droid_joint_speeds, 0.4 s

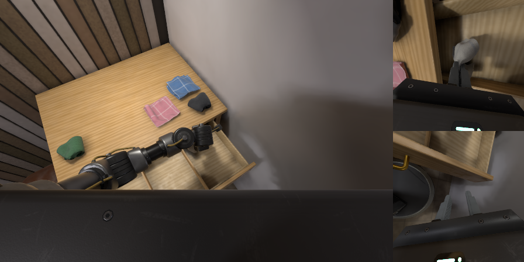R joints -46 8 -31 126 41 -42 -79, 193 -193 848, 54 -1 -84, 75 -45 48, 34. L joints 27 2 -64 77 -18 -80 8, 478 -10 814, 39 7 -92, -88 -27 -39, 2. Torso joints 900. Base. Head 0 62. Camera 114 0 1577, 47 0 -88, 0 -100 0

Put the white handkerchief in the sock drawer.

[0.00, 0.00, 0.00, 0.00, 0.00, 0.00, 0.00, 0.69, -0.11, -0.16, 0.11, -0.14, 0.06, 0.08, 0.07, 1.00, 0.000, 0.000, 0.000, 0.000, 0.00, 0.00]
